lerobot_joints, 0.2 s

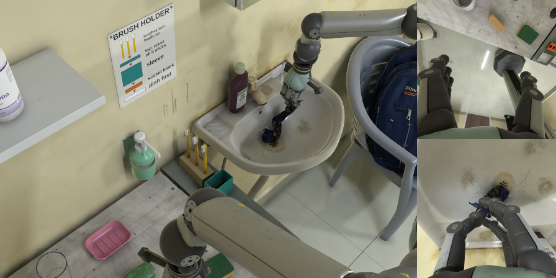R joints 89 52 -101 80 -75 -2 41, 591 -395 137, 7 -2 -100, 23 97 0, 0, tips 0 -7 144, 23 -4 144, 0 10 149, -23 -5 144. L joints -18 133 9 109 -62 33 -142, 460 446 338, 0 0 -100, 0 -100 0, 126, tips 0 76 145, 23 -74 147, 0 -74 147, -23 -74 147. Torso joints 859. Base. Camera 233 755 1259, 34 -57 -75, -85 -53 1
{"right_j1.pos": 89.0, "right_j2.pos": 52.3, "right_j3.pos": -100.6, "right_j4.pos": 80.0, "right_j5.pos": -75.3, "right_j6.pos": -1.6, "right_j7.pos": 41.3, "right_grip.pos": 0, "right_thumb_x.pos": 0.0, "right_thumb_y.pos": -6.9, "right_thumb_z.pos": 143.9, "right_index_x.pos": 23.0, "right_index_y.pos": -4.4, "right_index_z.pos": 144.2, "right_middle_x.pos": 0.0, "right_middle_y.pos": 10.1, "right_middle_z.pos": 149.4, "right_ring_x.pos": -23.0, "right_ring_y.pos": -5.0, "right_ring_z.pos": 144.5, "left_j1.pos": -18.1, "left_j2.pos": 132.7, "left_j3.pos": 9.2, "left_j4.pos": 109.0, "left_j5.pos": -61.9, "left_j6.pos": 33.1, "left_j7.pos": -141.9, "left_grip.pos": 100, "left_thumb_x.pos": 0.0, "left_thumb_y.pos": 75.7, "left_thumb_z.pos": 144.9, "left_index_x.pos": 23.0, "left_index_y.pos": -74.1, "left_index_z.pos": 146.5, "left_middle_x.pos": 0.0, "left_middle_y.pos": -74.1, "left_middle_z.pos": 146.5, "left_ring_x.pos": -23.0, "left_ring_y.pos": -74.1, "left_ring_z.pos": 146.5, "t1.pos": 858.7, "forward.pos": 0.0, "left.pos": 0.0, "turn_left.pos": 0.0}

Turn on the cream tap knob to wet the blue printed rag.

{"right_j1.pos": 89.0, "right_j2.pos": 52.3, "right_j3.pos": -100.6, "right_j4.pos": 80.0, "right_j5.pos": -75.3, "right_j6.pos": -1.6, "right_j7.pos": 41.3, "right_grip.pos": 0, "right_thumb_x.pos": 0.0, "right_thumb_y.pos": 0.4, "right_thumb_z.pos": 140.6, "right_index_x.pos": 23.0, "right_index_y.pos": -4.7, "right_index_z.pos": 144.0, "right_middle_x.pos": 0.0, "right_middle_y.pos": -2.9, "right_middle_z.pos": 144.4, "right_ring_x.pos": -23.0, "right_ring_y.pos": -4.6, "right_ring_z.pos": 144.3, "left_j1.pos": -18.1, "left_j2.pos": 132.7, "left_j3.pos": 9.2, "left_j4.pos": 109.0, "left_j5.pos": -61.9, "left_j6.pos": 33.1, "left_j7.pos": -141.9, "left_grip.pos": 100, "left_thumb_x.pos": 0.0, "left_thumb_y.pos": 75.7, "left_thumb_z.pos": 144.9, "left_index_x.pos": 23.0, "left_index_y.pos": -74.1, "left_index_z.pos": 146.5, "left_middle_x.pos": 0.0, "left_middle_y.pos": -74.1, "left_middle_z.pos": 146.5, "left_ring_x.pos": -23.0, "left_ring_y.pos": -74.1, "left_ring_z.pos": 146.5, "t1.pos": 858.7, "forward.pos": 0.0, "left.pos": -0.1, "turn_left.pos": 0.0}
